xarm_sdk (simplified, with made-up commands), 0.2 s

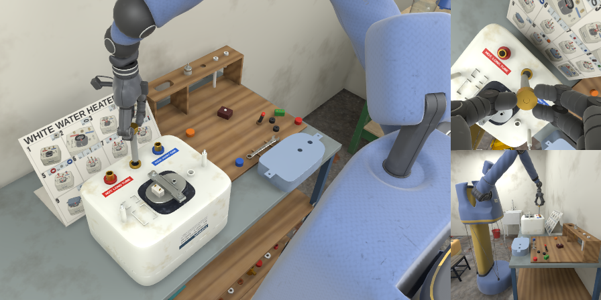R 680 98 343, 0 0 -100, 70 -72 0, 21, tips 0 -23 158, 15 20 160, -15 20 160. Base. Camera -83 527 1113, 50 -51 -70, -67 -74 7
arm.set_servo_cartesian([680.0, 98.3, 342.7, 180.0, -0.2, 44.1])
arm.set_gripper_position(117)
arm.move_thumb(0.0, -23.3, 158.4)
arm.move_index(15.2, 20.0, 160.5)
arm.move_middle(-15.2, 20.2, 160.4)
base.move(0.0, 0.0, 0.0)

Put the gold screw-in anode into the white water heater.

arm.set_servo_cartesian([680.5, 97.3, 334.9, 180.3, -0.4, 43.9])
arm.set_gripper_position(34)
arm.move_thumb(0.0, -14.1, 154.9)
arm.move_index(15.2, 10.4, 155.8)
arm.move_middle(-15.2, 10.7, 155.9)
base.move(0.2, 0.1, 0.0)
